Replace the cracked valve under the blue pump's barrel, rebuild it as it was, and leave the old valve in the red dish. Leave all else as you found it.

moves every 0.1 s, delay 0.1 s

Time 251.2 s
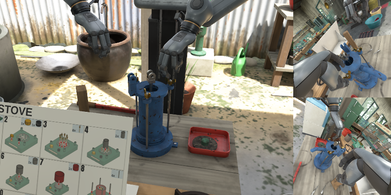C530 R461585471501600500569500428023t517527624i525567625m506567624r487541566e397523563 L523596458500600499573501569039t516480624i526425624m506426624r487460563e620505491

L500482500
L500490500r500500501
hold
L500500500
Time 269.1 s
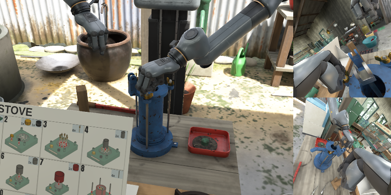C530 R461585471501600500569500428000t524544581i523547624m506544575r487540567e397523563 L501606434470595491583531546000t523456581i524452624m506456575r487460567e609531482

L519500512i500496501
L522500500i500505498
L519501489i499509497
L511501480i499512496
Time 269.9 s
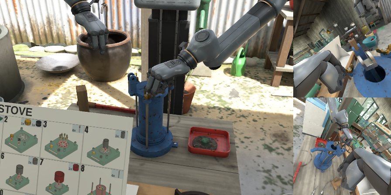C530 R461585471500600500569500428000t524544581i523547624m506544575r487540567e397523563 L507606430469595492584531545000t523456581i523457622m506456575r487460567e613531484

L479499510i500497501
L487500519i500495502
L495500525
L504500522i500497501
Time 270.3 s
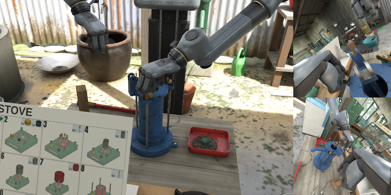C530 R461585471501600500569500428000t524544581i523547624m506544575r487540567e397523563 L501606433470595491583531546000t523456581i523453623m506456575r487460567e608531482

L511500514i500498500
L515500506i500499500
L514500501i499507497
L511500497i499511496
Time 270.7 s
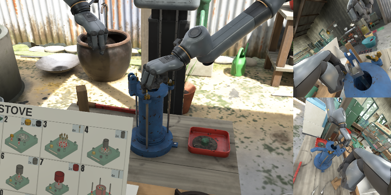C530 R461585471501600500569500428000t524544581i523547624m506544575r487540567e397523563 L505606438469595491584531545000t523456581i524446626m506456575r487460567e613532485

L510500495i499513495
L508500495i499513495
L507500496i499513495
R502500499 Li499514494
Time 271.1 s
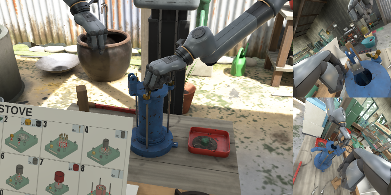C530 R460585471501600500569499428000t524544581i523547624m506544575r487540567e397523563 L506606438469595492584531545000t523456581i524449625m506456575r487460567e615532486

Li499515493
Li499516493
R502499500 L507501496i499517492
L509501493
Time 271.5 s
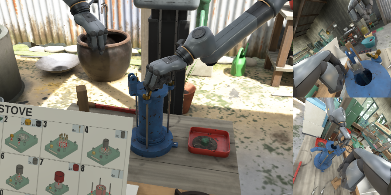C530 R460585471501600500569500428000t524544581i523547624m506544575r487540567e397523563 L506606438469595492584531545000t523456581i524451624m506456575r487460567e615532486

L510501489
L509500487i499512494
L509500486
hold
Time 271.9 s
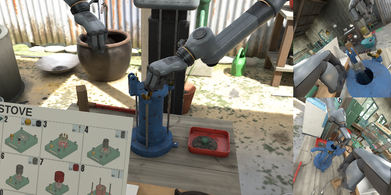C530 R461584471501600500569499428000t524544581i523547624m506544575r487540567e397523563 L507606437469595493584531544000t523456581i523454623m506456575r487460567e615532486

hold
R502501498
hold
hold
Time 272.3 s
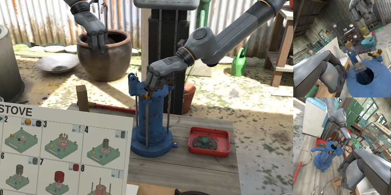C530 R461585471501600500569499428000t524544581i523547624m506544575r487540567e397523563 L507606437469595493584531544000t523456581i523454623m506456575r487460567e615532486

L505500493
R502500498 L501499498
L499495501i499510495
L499490503i499509495
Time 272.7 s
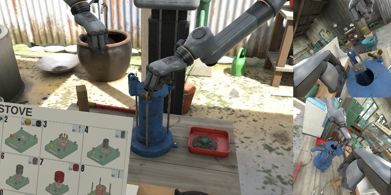C530 R461585471501600500569500428000t524544581i523547624m506544575r487540567e397523563 L506606437469595492584531545000t523456581i523459620m506456575r487460567e614532485

L503482506i499507497
R499499502 L509477509i500500501
L521483514i501493504
R499500501 L534494519
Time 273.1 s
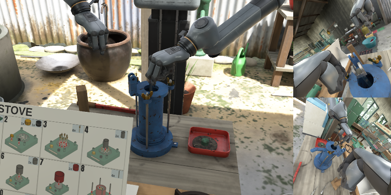C530 R461585471501600500569500428000t524544581i523547624m506544575r487540567e397523562 L509598439469595491583531546000t523457581i523458622m506456575r487460567e617525487

L541500522i500498501
L540501522i500498501
R501499500 L529500522
R500500499 L516499520
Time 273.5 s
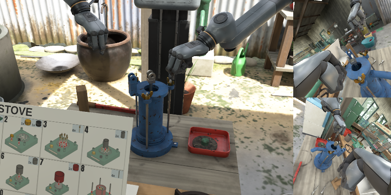C530 R461585471501600500569500428000t524544581i523547624m506544575r487540567e397523563 L526598449469595491583531546000t523457581i523453624m506456575r487460567e631523498

R500500499 L502499515
L492500509
L492500505
hold
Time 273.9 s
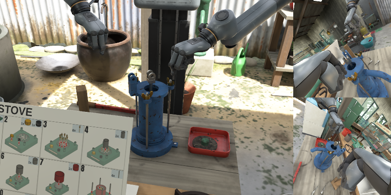C530 R461585471501600500569500428000t524544581i523547624m506544575r487540567e397523563 L526597455469595491584531545000t523457581i523453624m506456575r487460567e635523502

hold
hold
L495504505
L489508510
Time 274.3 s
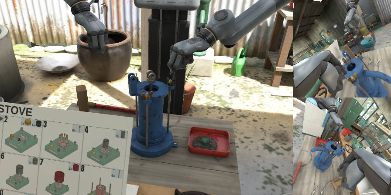C530 R461584471501600500569500428000t524544581i523547624m506544575r487540567e397523563 L525597455469595491583531545000t523457581i523453624m506456575r487460567e634522502

L487511512
L488513510e493513493
L493515506
L499514502
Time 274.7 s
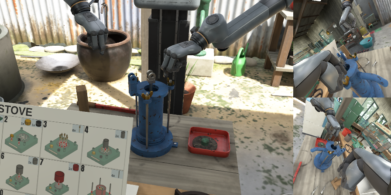C530 R461584471500600500569500428000t524544581i523547624m506544575r487540567e397523563 L520603460470595492584531545000t523457581i523453624m506456575r487460567e632527500

L504509502
L508503503i500501500
L510500504i500503499
L511501504
